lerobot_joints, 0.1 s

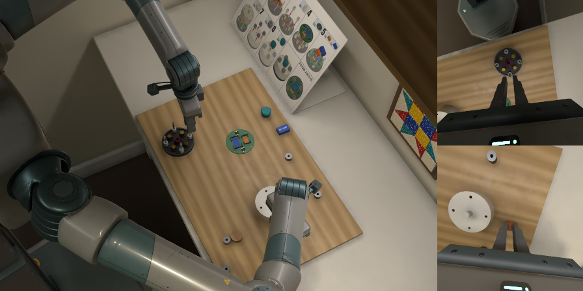R joints 70 67 -93 106 -104 72 49, 516 -438 28, -1 0 -100, -12 -99 0, 15. L joints 94 10 -114 105 87 -66 -104, 511 -25 85, 0 0 -100, 32 95 0, 17. Torso joints 775. Base. Camera 34 -846 1534, 30 42 -86, 79 -61 -2
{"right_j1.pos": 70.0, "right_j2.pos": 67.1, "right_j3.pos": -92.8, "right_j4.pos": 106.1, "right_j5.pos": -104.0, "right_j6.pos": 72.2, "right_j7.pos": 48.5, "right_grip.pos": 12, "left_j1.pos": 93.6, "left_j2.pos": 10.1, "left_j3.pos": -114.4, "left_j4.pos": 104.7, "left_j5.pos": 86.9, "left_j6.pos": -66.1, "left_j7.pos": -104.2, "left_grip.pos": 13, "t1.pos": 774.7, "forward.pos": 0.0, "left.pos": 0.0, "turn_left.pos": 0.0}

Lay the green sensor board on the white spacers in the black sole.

{"right_j1.pos": 70.0, "right_j2.pos": 67.1, "right_j3.pos": -92.9, "right_j4.pos": 106.0, "right_j5.pos": -103.9, "right_j6.pos": 72.2, "right_j7.pos": 48.4, "right_grip.pos": 6, "left_j1.pos": 93.5, "left_j2.pos": 8.9, "left_j3.pos": -113.7, "left_j4.pos": 102.0, "left_j5.pos": 88.1, "left_j6.pos": -66.6, "left_j7.pos": -103.0, "left_grip.pos": 44, "t1.pos": 774.6, "forward.pos": 0.0, "left.pos": 0.0, "turn_left.pos": 0.0}
